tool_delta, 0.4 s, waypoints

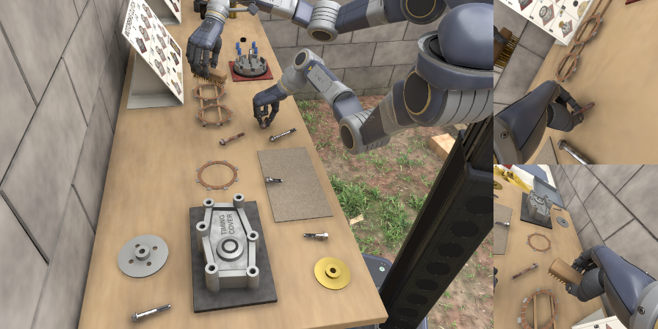R -105 525 957, -7 99 -13, -44 -15 -88, 26, tips 16 24 125, 22 66 126, 5 65 126, -12 65 122, -27 61 109. L 63 703 952, -4 98 -17, 98 1 -21, 0, tips 16 -36 124, 16 -56 126, 6 -45 63, -10 -43 56, -22 -42 51. Base. Camera 718, 1 68 73, 100 -1 0

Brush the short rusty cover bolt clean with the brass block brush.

R500502484500500500485t501532489i499483494m500491496r501494499l499501501 L500500500500500500501t500502500i500500500m500500499r500500500l500500500 B500500500
